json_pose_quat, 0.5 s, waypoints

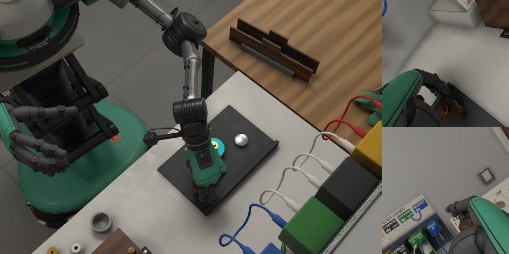R 512 -100 412, 63 77 -12, 76 -57 33, 96, tips 15 -12 123, 21 106 124, 4 106 125, -13 107 122, -28 104 102. L 625 116 57, -7 3 -100, -96 27 8, 56, tips 15 -11 124, 24 -82 126, 6 -84 125, -10 -41 66, -22 -39 59. Base. Camera 946 -171 1128, -37 30 -88, 63 78 0
{"right": {"position": [0.512, -0.100, 0.412], "rotation": [0.180, -0.611, -0.430, -0.639], "gripper": 0.096, "thumb": [0.015, -0.012, 0.123], "index": [0.021, 0.106, 0.124], "middle": [0.004, 0.106, 0.125], "ring": [-0.013, 0.107, 0.122], "little": [-0.028, 0.104, 0.102]}, "left": {"position": [0.625, 0.116, 0.057], "rotation": [0.020, 0.602, -0.797, -0.033], "gripper": 0.056, "thumb": [0.015, -0.011, 0.124], "index": [0.024, -0.082, 0.126], "middle": [0.006, -0.084, 0.125], "ring": [-0.010, -0.041, 0.066], "little": [-0.022, -0.039, 0.059]}, "base": [0.000, 0.000, 0.000]}

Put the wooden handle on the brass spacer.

{"right": {"position": [0.512, -0.099, 0.412]}, "left": {"gripper": 0.029, "thumb": [0.015, -0.026, 0.124], "index": [0.024, -0.067, 0.126], "middle": [0.006, -0.068, 0.125], "ring": [-0.010, -0.040, 0.066], "little": [-0.022, -0.040, 0.059]}}
